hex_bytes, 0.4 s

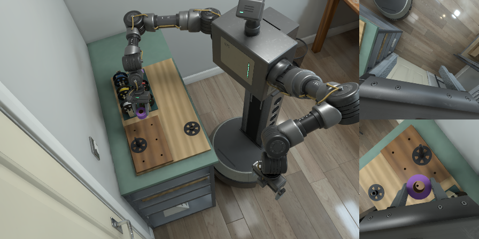R -360 1323 889, -4 91 -41, -99 0 11, 55. L 193 1136 400, 0 100 0, 61 0 -79, 110. Base. Camera 1500, -10 84 53, 99 12 0

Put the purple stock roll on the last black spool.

BF18F29E485980775089F800800800800800800000800800800
